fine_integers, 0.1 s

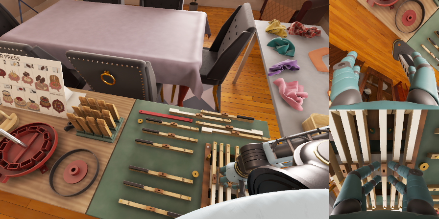R 164 -328 71, -2 0 -100, 61 80 -1, 15, tips 18 -16 131, 19 16 130, -19 16 131, -19 -15 131. L 339 407 371, 0 0 -100, 0 -100 0, 112, tips 19 66 131, 19 -66 131, -19 -66 131, -19 66 131. Base. Camera 120 -31 730, 56 -25 -79, -41 -91 0
16401,-32758,7081,-10004,-29610,100,1503,1815,-1550,13061,1857,1573,13042,-1857,1562,13100,-1857,-1496,13098,33863,40703,37133,-31404,-3,32,11170,1857,6611,13104,1857,-6608,13104,-1857,-6607,13104,-1857,6613,13102,0,0,0

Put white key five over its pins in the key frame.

17449,-32976,9141,-10387,-29472,111,1763,1814,-1514,13053,1857,1801,13140,-1857,1650,13139,-1857,-1552,13096,33871,40734,37121,-31408,-3,31,11170,1857,6611,13104,1857,-6608,13104,-1857,-6607,13104,-1857,6615,13101,-3,8,-2
